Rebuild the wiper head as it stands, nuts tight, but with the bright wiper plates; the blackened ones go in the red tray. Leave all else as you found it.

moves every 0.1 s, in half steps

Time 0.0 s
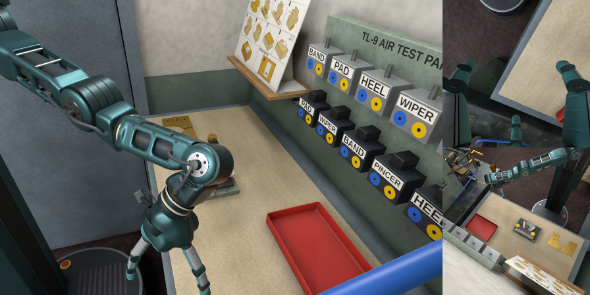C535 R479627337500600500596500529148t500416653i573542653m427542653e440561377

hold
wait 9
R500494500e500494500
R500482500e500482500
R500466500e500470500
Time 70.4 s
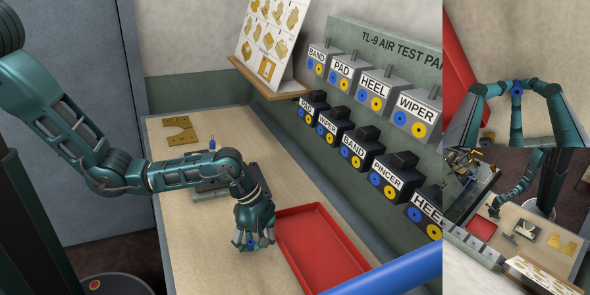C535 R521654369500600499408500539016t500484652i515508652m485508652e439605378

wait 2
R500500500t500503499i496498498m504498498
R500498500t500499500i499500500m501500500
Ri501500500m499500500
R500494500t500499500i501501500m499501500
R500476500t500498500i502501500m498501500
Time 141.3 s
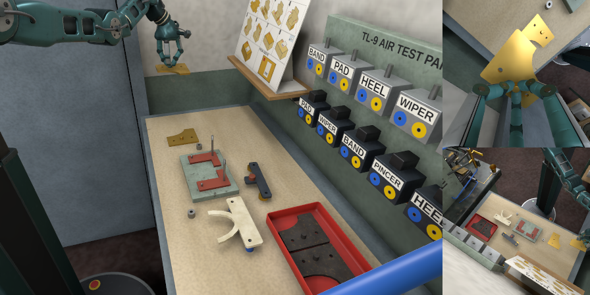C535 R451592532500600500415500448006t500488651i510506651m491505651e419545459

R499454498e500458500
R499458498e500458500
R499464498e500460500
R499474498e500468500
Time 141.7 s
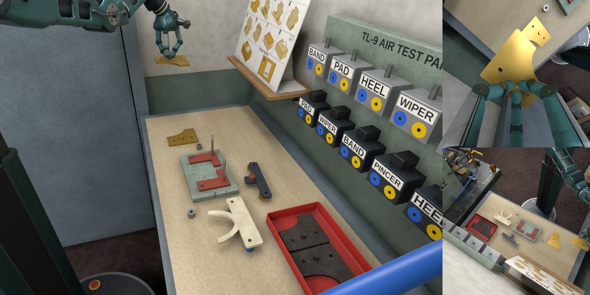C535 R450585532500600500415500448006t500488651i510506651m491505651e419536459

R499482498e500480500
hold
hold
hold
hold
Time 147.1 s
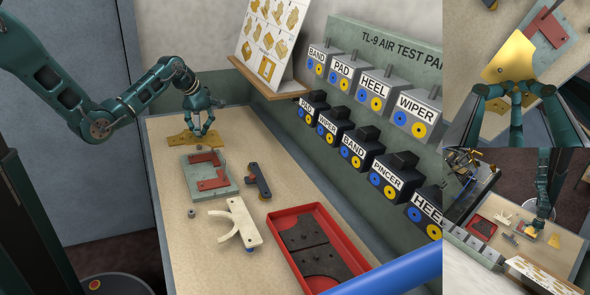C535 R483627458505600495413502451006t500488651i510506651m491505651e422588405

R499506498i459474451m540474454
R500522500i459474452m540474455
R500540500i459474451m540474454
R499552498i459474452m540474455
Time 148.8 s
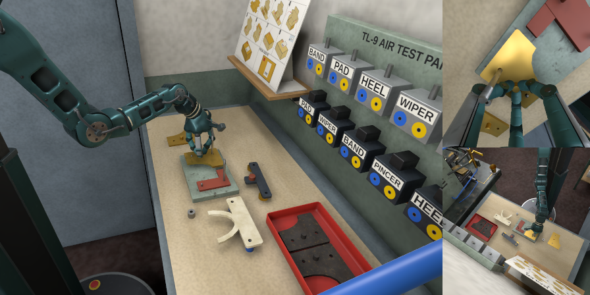C535 R483647458505600496413502451007t500487651i510506652m491505651e420589403

Rt500499500i501500500m499500500
R500498500t500499500m499500500
R500488500t500499499i501500499m499500499
R500472500t500498499i501501499m499501499
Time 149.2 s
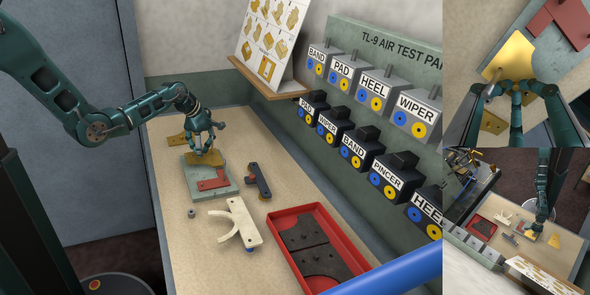C535 R483645458505600495413502450012t500484652i512507652m488507652e420589404

R495456504500502500500t500494500i506503500m494504500
R491444511501506502500t500495501
R486444523501514502500
R479458537501520502500
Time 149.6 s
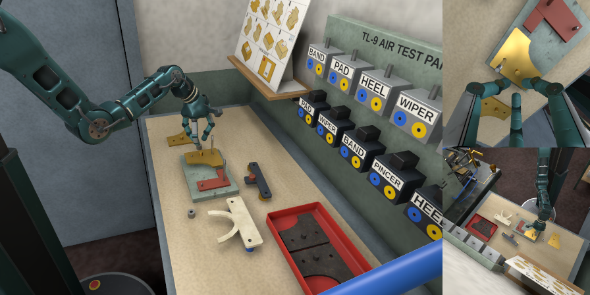C535 R481634462504600496410502457024t500479652i518510652m482510652e421588406

R472472551501526502500
R468478560501530502500
R465478563503532500500
R463478564504534502500
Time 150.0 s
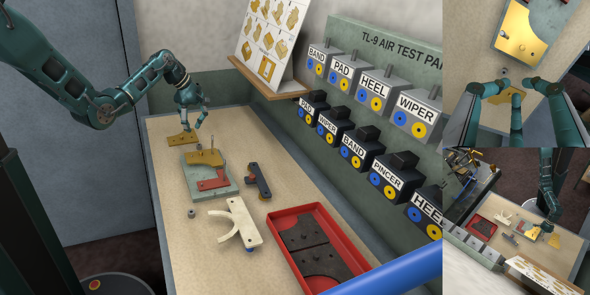C535 R473629475503600498402502479025t500479652i518510652m482510652e421584415

R463478564503534503500
R463478564503534503500
R465480560503532500500
R469482553503528500500
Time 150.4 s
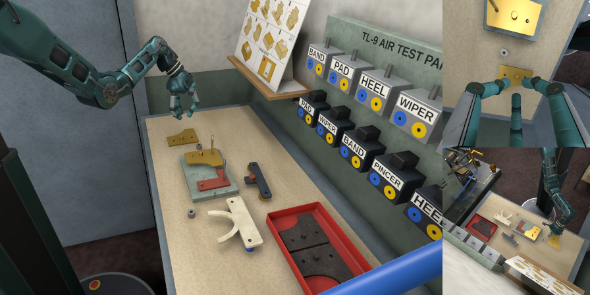C535 R465624488501600499400501504025t500479652i518510652m482510652e421577428

R474484544501522502500
R482488531501516502500
R490494516501510502500
R497498505
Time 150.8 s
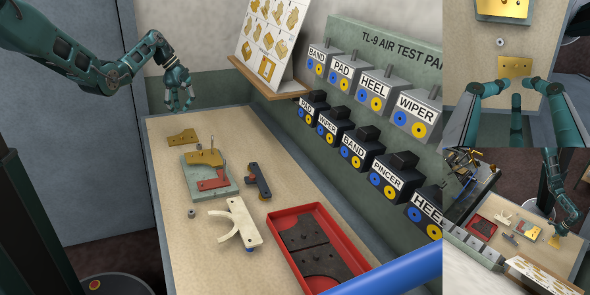C535 R462622494500600500401500515025t500479652i518510652m482510652e420571435

hold
hold
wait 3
R500502500
hold
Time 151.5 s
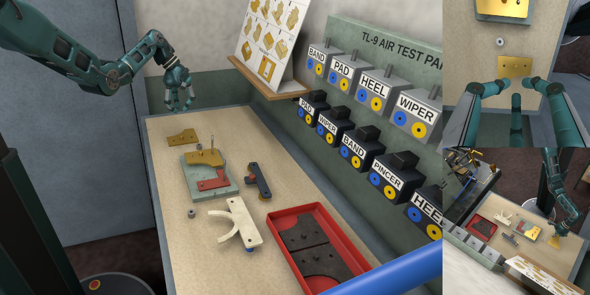C535 R462622494500600500401500514025t500479652i518510652m482510652e420571435

R500500500
hold
R500500500
R500508500e500508500
R500524500e500524500
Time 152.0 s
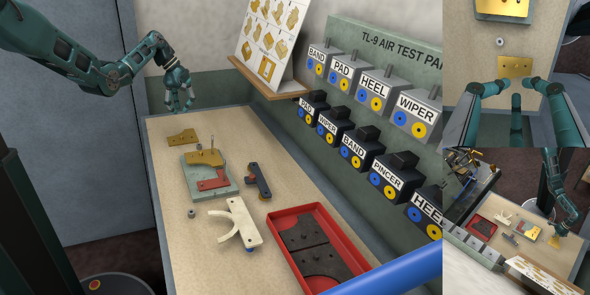C535 R462624494500600500401500514025t500479652i518510652m482510652e420571435

R500540500e499538498
R500550500e499544498
R500552500e499544498
R500546500e499542498
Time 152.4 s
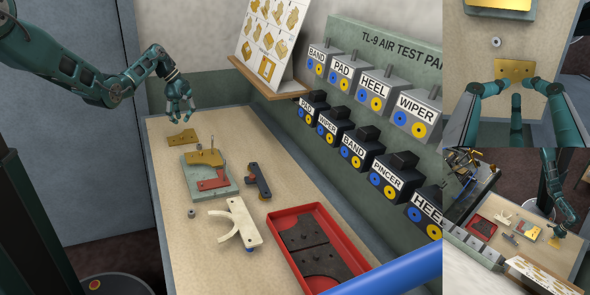C535 R462635494500600500401500514025t500479652i518510652m482510652e420580435

R500540500e500542500
R500536500e500542500
R500528500e500542500
R500514500e500526500
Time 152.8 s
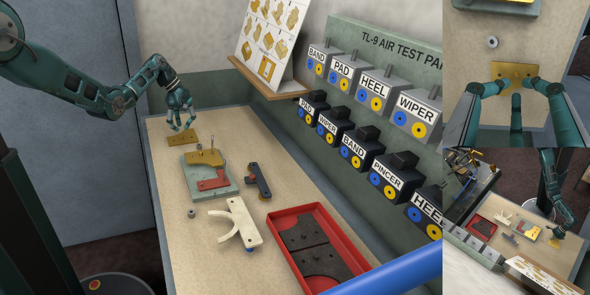C535 R462642494500600500401500514025t500479652i518510652m482510652e420589435

hold
hold
hold
hold
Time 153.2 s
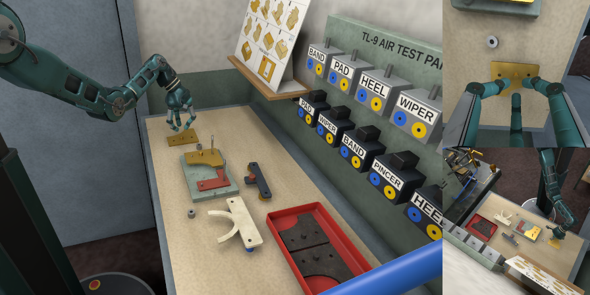C535 R462642494500600500401500514025t500479652i518510652m482510652e420590435

R500516500
R500532500
R502540499
R502542499
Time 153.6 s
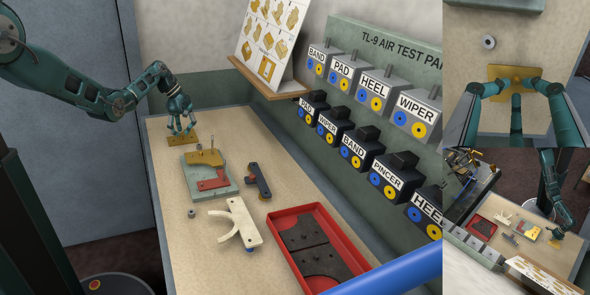C535 R462649494500600500401500514025t500479652i518510652m482510652e420590435

R499536498
R499526498
R500514500
hold
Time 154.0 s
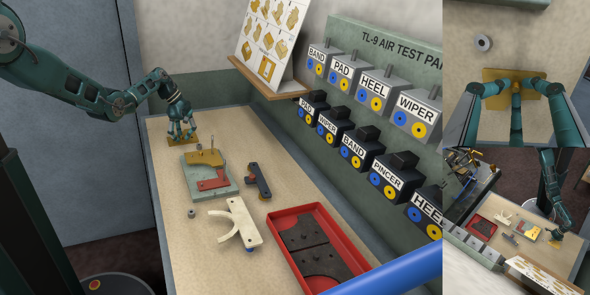C535 R462654494500600500401500514025t500479652i518510652m482510652e420590435

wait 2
Rt500505500i496498500m504498500
hold
Rt500505500i496498500m504498500
Rt500505500i496498500m504498500
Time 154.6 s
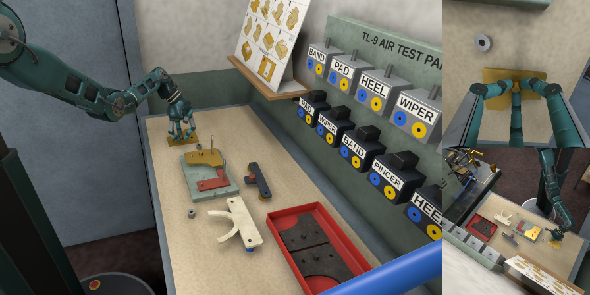C535 R462654494500600500401500514016t500484652i515508652m485508652e420590435

Rt500505500i496498500m504498500
Rt500502500i496498500m504498500
Rt500499500i496497500m501500500
Rt500516492i481489488m519489488
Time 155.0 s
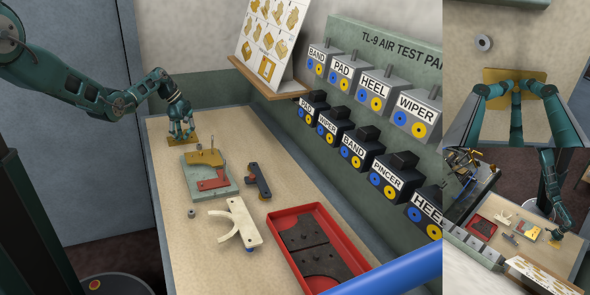C535 R462654494500600500401500514011t500486653i511507653m488507653e420590435

Rt500531479i466480468m535480468
Rt500533476i463479463m538478463
R500488500t500529480i467481470m534480469
R500470500t500528481m534480470
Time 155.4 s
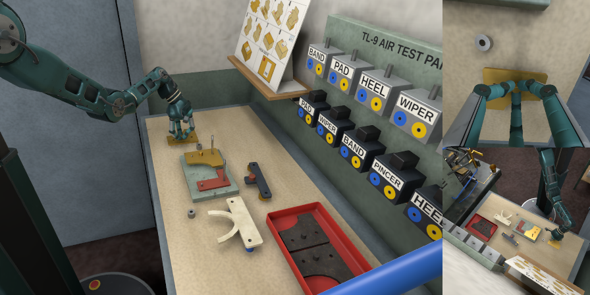C535 R462653494500600500401500514006t500489652i510505652m489506652e420591435

R500446497t500531477i464479465m537478464
R503424492t500534473i461478459m541476457
R510408478502500499500t500537469i459476453m543475451
R517406461
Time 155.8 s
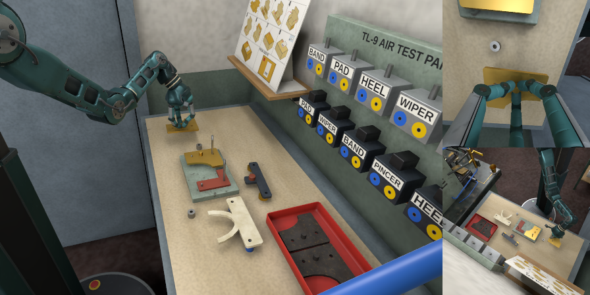C535 R463636491500600500401500514006t500489651i509505651m489506652e421592434

R524418442t500537470
R532434427503500500500
R535452416
R540466409502500499500
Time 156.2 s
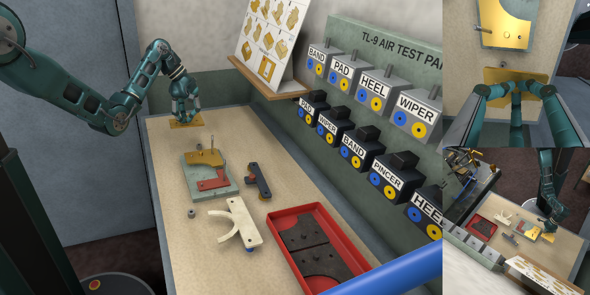C535 R471624475500600502401500514006t500489651i509505651m489506652e424596427

R540478406502500499500
R540484406502500499500
R540484406502500499500
R540484406502500499500
